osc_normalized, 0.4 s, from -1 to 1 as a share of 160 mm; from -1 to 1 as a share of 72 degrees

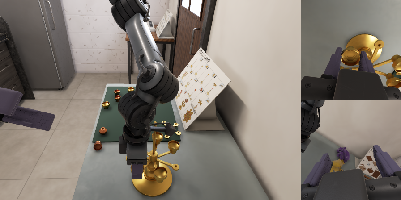R 398 -170 430, 89 42 -17, 38 -48 79, 94. L 451 19 134, 0 0 -100, -57 82 0, 39. Base. Camera 651 -263 597, -42 72 -55, 85 52 3

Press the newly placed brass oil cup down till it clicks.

[0.000, 0.000, 0.000, 0.000, 0.000, 0.000, -1.00, 0.000, 0.000, 0.052, 0.000, 0.000, 0.000, -0.15, 0.000, 0.000, 0.000]
